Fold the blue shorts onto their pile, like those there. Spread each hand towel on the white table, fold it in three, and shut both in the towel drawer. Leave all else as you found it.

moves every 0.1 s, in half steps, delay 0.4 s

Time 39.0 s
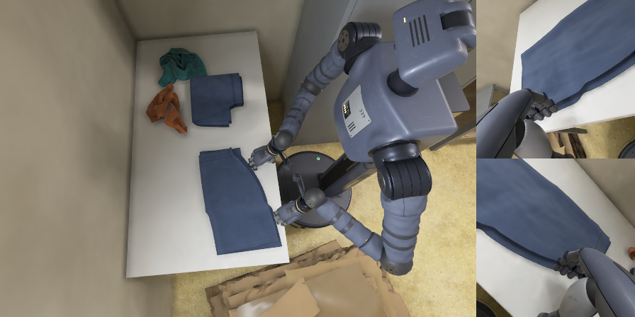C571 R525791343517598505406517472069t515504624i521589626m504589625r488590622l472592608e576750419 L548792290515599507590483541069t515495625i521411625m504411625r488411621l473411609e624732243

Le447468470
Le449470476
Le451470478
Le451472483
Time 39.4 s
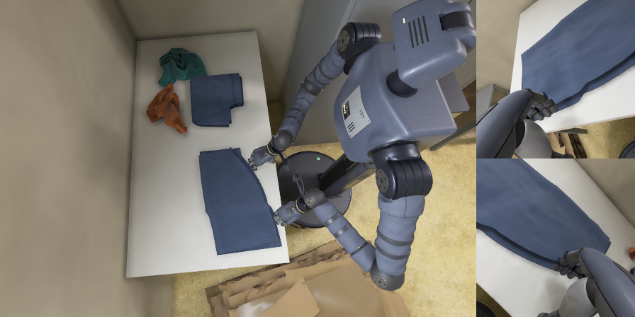C571 R525792342517598505406517472069t515504624i521589626m504589625r488590622l472592608e576750419 L548792290516599507590483541069t515495625i521411625m504411625r488411621l473411609e612726233

Le452472485
Le453472488
Le452472490
Le454474492
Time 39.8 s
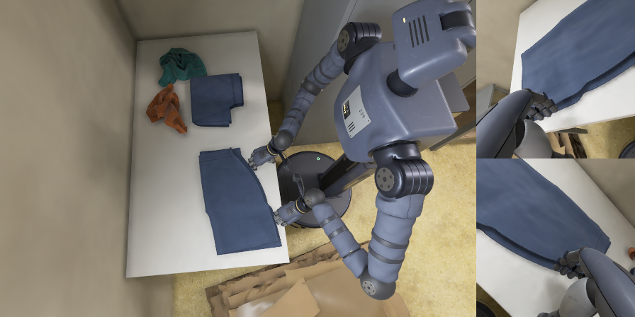C571 R525792342517598505406517472069t515504624i521589626m504589625r488590622l472592608e576750419 L548792290516599507590483541069t515495625i521411625m504411625r488411621l473411609e601719227

Le455474495
Le451472498
Le451472500
Le452472502
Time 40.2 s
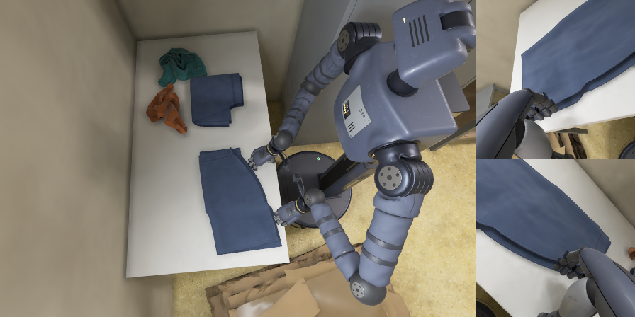C571 R525792342517598505406517472069t515504624i521589626m504589625r488590622l472592608e576750419 L548792290515599507590483541069t515495625i521411625m504411625r488411621l473411609e591713225

Rt500501500m500499501r500499500l500498501 Li500501500m500501500r500501500l500499500e450472506
R481486514497496501500t500504500i500499500r500497500 L489486513499496502500t500497500i500502500r500502500l500500501e451480511
R454464535494488504500t501513500i500494500m500496500 L470462531500490506500t500487500i500507500m500503500e453498520
R437448550493482506500t500505500i500498500m500499500 L458450546499486508500t500495500i500503500m500501500e454510529
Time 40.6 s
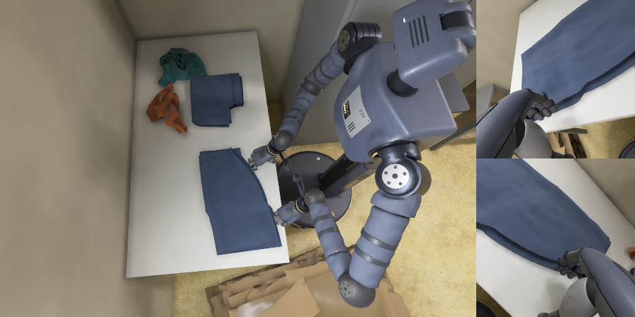C571 R525792342517598505406517472069t515504624i521589626m504589625r488590622l472592608e576750419 L548792290515599507590483541069t515495625i521411625m504411625r488411621l473411609e581707224

R433448555493480508500t501514499i500492500m500495499 L456448551498486510500t500487499i500507500m500505499e453518537
R434456553491482507500t500494500i500502500m501500500 L456454556498486510500t500506500i500497500m500501500l499498499e450522545
R437464550491482507500i500502500m500501500 L460464557498486510500e444522555
R438472549493482506500m500502500 L461476560499486508500m500498500l499497499e441522563
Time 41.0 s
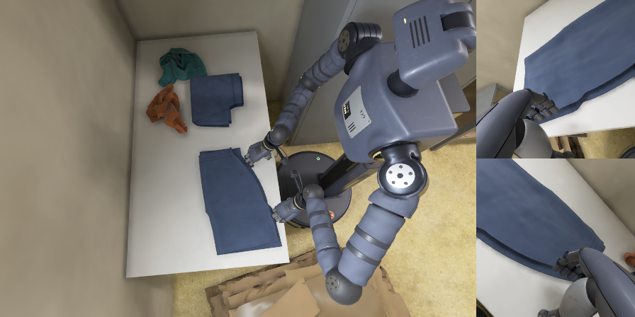C571 R519787347514599504407515466060t515511625i521586626m504587625r488587622l472590609e573748423 L544787294512599508588486545060t515489625i521416625m504413625r488412621l473412610e570704227

R440486549494482504500 L462486564499486508500l499496499e445526569
R442494550495482502500 L461494566500484506500m500499500e452530571
R442496550496482500500 L462496569500484504500e460530574
R442498548496482499500 L465496572500484504500l501500500e465528578
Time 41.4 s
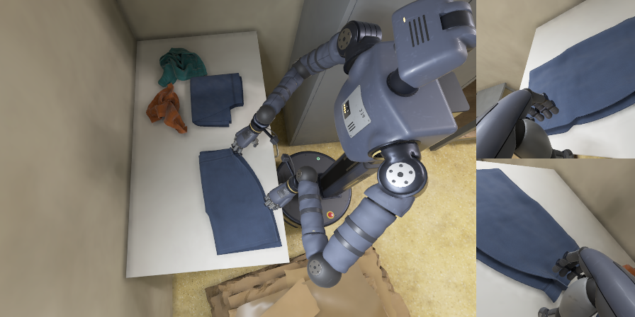C571 R505778358508600500412507452062t515509625i521586626m504586625r488587622l472590609e566742436 L535778306504600508584493554062t515491625i521414625m504414625r488412621l473414610e559708236

R443498546496482500500 L465496577500486504500l501501500e467526584
R446498545496482500500 L465498578501486503500e470522587
R446498545496482499500 L463498582501484503500e475520589
R446496545496484499500 L464498585500484504500l499497499e480518595
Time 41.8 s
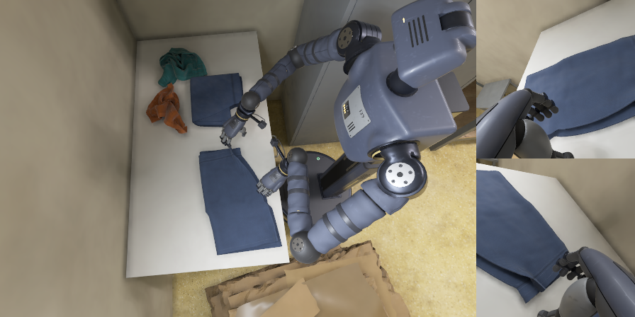C571 R492776369508600497420505441064t515507625i521586626m504587625r488587622l472590609e560735445 L526776321499600508577496564065t515493625i521413625m504413625r488412621l472410609e549714252

R448498544496482500500 L467500588500486504500e483514598
R451498543497482501500 L468498591500486504500e487508603
R451498543497482501500 L467498594500486504500l499496499e499512605
R453498542496482500500 L467498599500484504500e506508610
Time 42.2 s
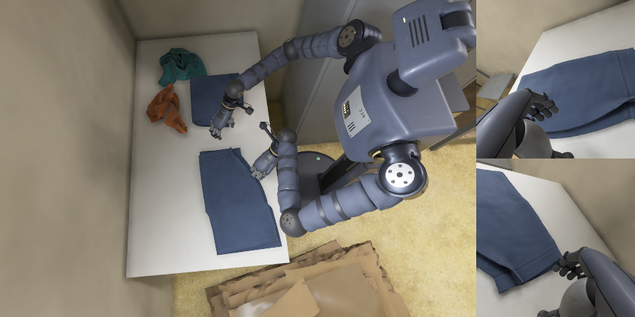C571 R480776379509600496429503430064t515507625i521586626m504587625r488587622l472590609e554728449 L518776338496600508569497572065t515493625i521413625m504413625r488412621l474414610e543719271

R456500541496482499500 L471500600500484504500l499497499e508496615
R467500530498486499500 L479498575501490503500l500501500
L491500533501496503500l500501500
hold
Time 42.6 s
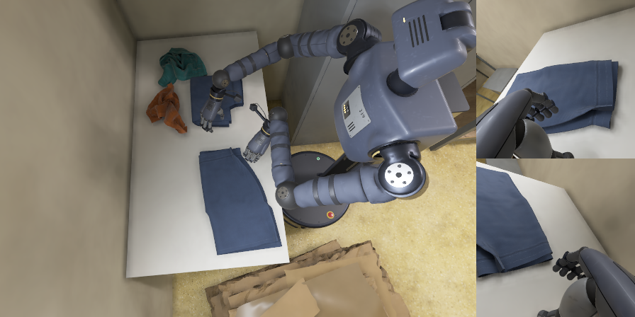C571 R469775388509599494438501421064t515507625i521586626m504587625r488587622l472590609e548724449 L511776358492599507561499579065t515493625i521413625m504413625r488412621l473412610e540721293

L502500494502500501500
hold
R499500502
hold
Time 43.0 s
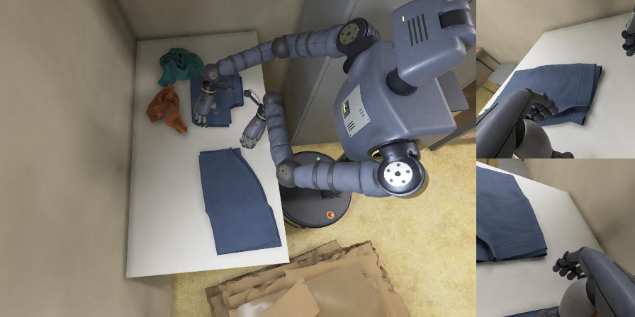C571 R464775394511599493445500417064t515507625i521586626m504587625r488587622l472590609e543721447 L508776371490599506555500583065t515493625i521413625m504413625r488412621l472411609e542720311

L497502501
hold
hold
hold
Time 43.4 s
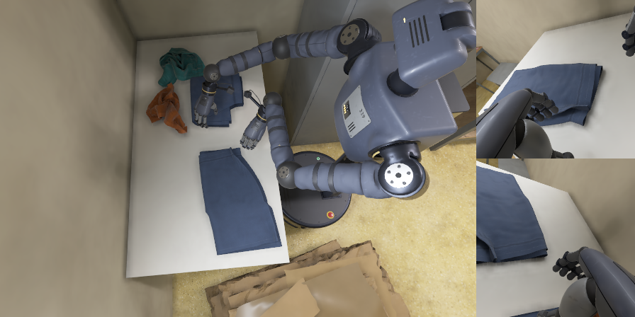C571 R464775393510599493445500417064t515507625i521586626m504587625r488587622l472590609e543721447 L508775371490599507556500583065t515493625i521413625m504413625r488412621l472411609e542721310

hold
B500500501
B500500508
B500500520
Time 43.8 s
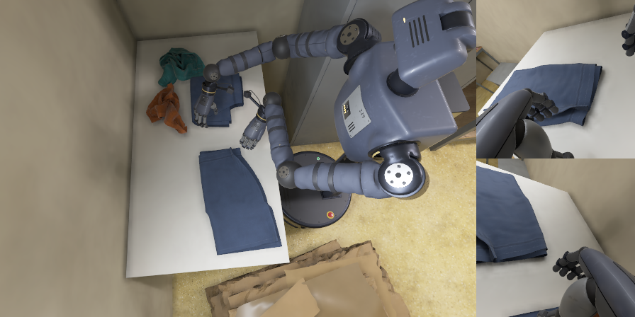C571 R464775393510599494445500417064t515507625i521586626m504587625r488587622l472590609e543721447 L507776371490599507556500583065t515493625i521413625m504413625r488412621l472411609e542721311

R501500496 B500500534
L500500496 B500500547
R500500496 B500500557
R500500496 B500500565
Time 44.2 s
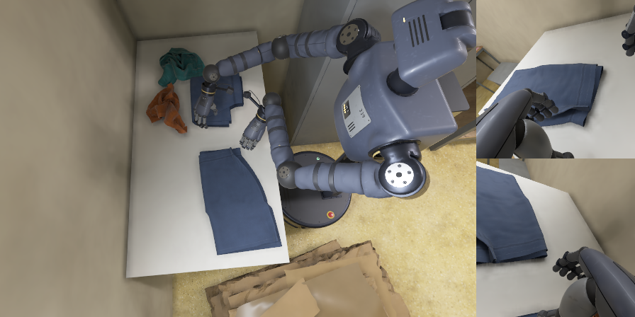C571 R463775391510599493446500416064t515507625i521586626m504587625r488587622l472590609e542721446 L507776370490599507554500584065t515493625i521413625m504413625r488412621l472411609e542720310

L501498498 B500500571
R501498498 B500500575
B500500576
B500500575
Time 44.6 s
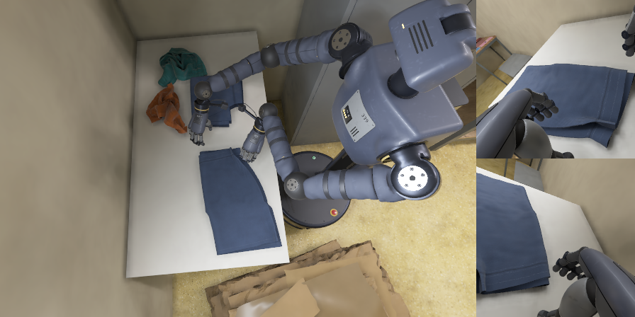C571 R459775368511599495459500409064t515507625i521586626m504587625r488587622l472590609e531721436 L506776353489599505541500591065t515493625i521413625m504413625r488412621l472411609e548721301

B500500571
B500500564
B500500555
B500500545
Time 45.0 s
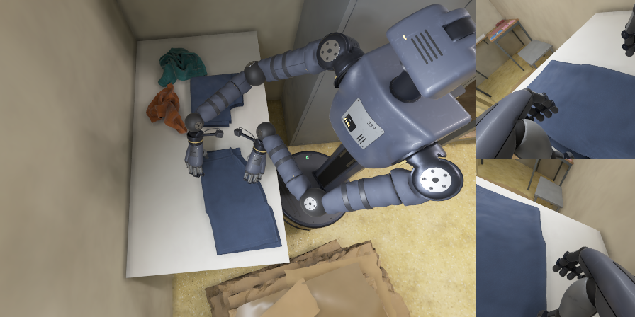C571 R459775332512599498480500402064t515507625i521586626m504587625r488587622l472590609e514721415 L508776328488599503520500598065t515493625i521413625m504413625r488412621l472411609e561720287

R499500502 B500500533
R499500504 L499500502 B500500520
hold
R499500504 L499500504
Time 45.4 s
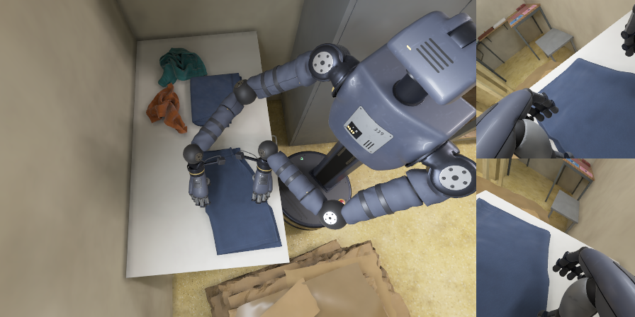C571 R466775303512599500499501400064t515507625i521586626m504587625r488587622l472590609e504721393 L514776308488599501502500600065t515493625i521413625m504413625r488412621l472411609e575720277

hold
hold
hold
hold
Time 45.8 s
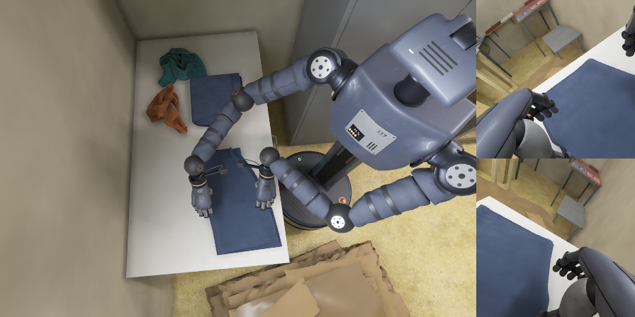C571 R468775296512599501504501400064t515507625i521586626m504587625r488587622l472590609e501721386 L517776303488599500497500600065t515493625i521413625m504413625r488412621l472411609e580720275

R501532496 L503532497
R502564494 L504564495
R505576493 L505572493500498500500
R503566493500498500500 L504564495
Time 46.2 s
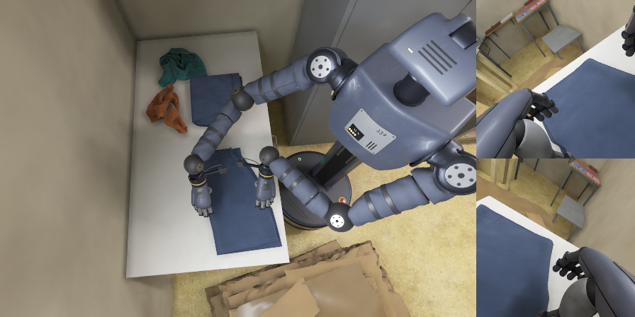C571 R468775297512599501503500400064t515507625i521586626m504587625r488587622l472590609e501721386 L516776304488599500497500600065t515493625i521413625m504413625r488412621l472411609e580720275

R502554494 L503552497
R501542496 L503528499
R503524499
hold
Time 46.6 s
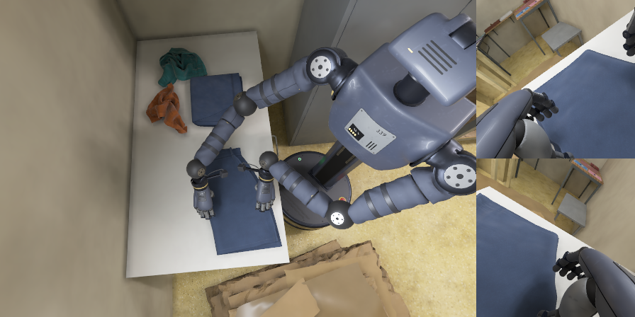C571 R468788296513599501504500400064t515507625i521586626m504587625r488587622l472590609e504725382 L517788303488599500496500600065t515493625i521413625m504413625r488412621l472411609e582724277

hold
hold
hold
hold
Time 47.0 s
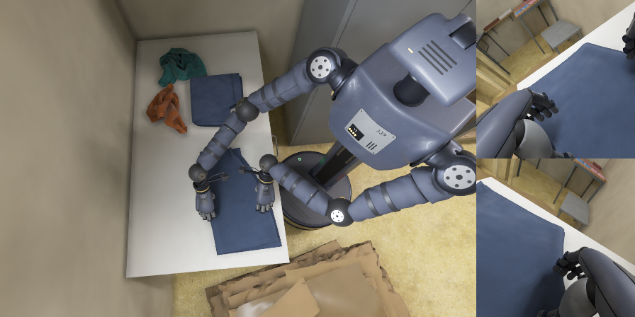C571 R469795295513599501504500400064t515507625i521586626m504587625r488587622l472590609e506727378 L518793303488599500496500600065t515493625i521413625m504413625r488412621l472411609e583726280

L501498498
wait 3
R498506499500504500500 L500510500500504500500
R497514501499510502500 L498518499500510500500e510512506
R497518501499512502500 L496522499500512500500e510512506
R497516501500512500500 L496522499500512500500e506508502
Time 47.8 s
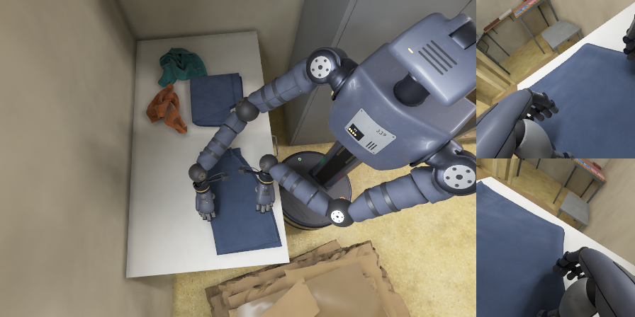C571 R469795295512599501504500400064t515507625i521586626m504587625r488587622l472590609e506727378 L518793302488599500496500600065t515493625i521413625m504413625r488412621l472411609e583726279

R498516499500512500500 L497522501500512500500e502504501
R498516499500512500500 L496522500500510500500e502502501
R500516500498512499500 L496522499500510500500e497500501
R499516502499510502500 L496520500500510500500e496496499
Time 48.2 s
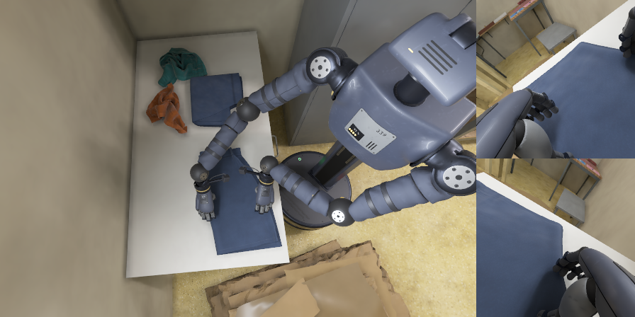C571 R468798295512599500499500400064t515507625i521586626m504587625r488587622l472590609e507728378 L517796302488599500502500600065t515493625i521413625m504413625r488412621l472411609e585728280

R497510501499506502500 L498512499499508502500
hold
Rm499500501
hold
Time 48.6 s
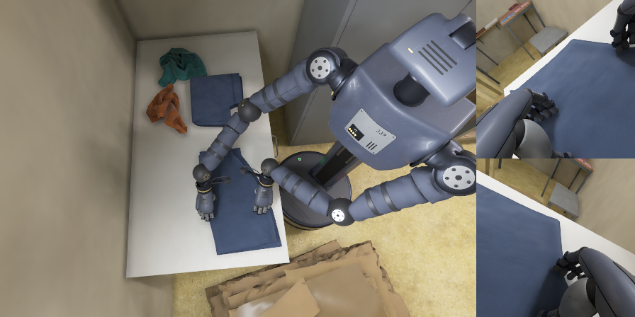C571 R468801295512599498490500401064t515507625i521586626m504587625r488587622l472590609e508729378 L516801302488599501510500600065t515493625i521413625m504413625r488412621l472411609e585728280

Rt500504500i500497500m499496501r500496500l500497500 Lt499497499i500504500m500504500r500504500l500505500
Rt500505500i500496500m500495500r500495500l500496500 Li500505500m500505500r500505500l500506500
Ri500496500r500495500l500496500 Lt499496500i500505500r500505500l500505500
Rt500505500i500496500m500495500r500495500l500496500 Lt499494500i500505500m500505500r500505500l500505500
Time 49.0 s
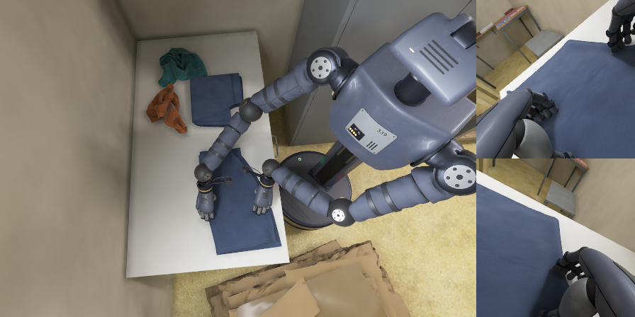C571 R468802295511599497487499401064t515507624i521586626m504586625r488587622l472590609e509730379 L516802302487599501513501599065t516493625i521413625m504414625r488413621l472411609e585728280

Ri500495500m500495500r500495500l500495500 Li500505500r500505500l500505500
Rt500505500r500495500 Li500505500m500504501r500505500l500505500
Rt500505500i500495500m500495500r500495500l500496500 Lt500495500i500505500m500504501r500505500l500505500
Ri500495500m500495500r500495500l500496500 Lt500495500i500505500m500504500r500505500l500505500
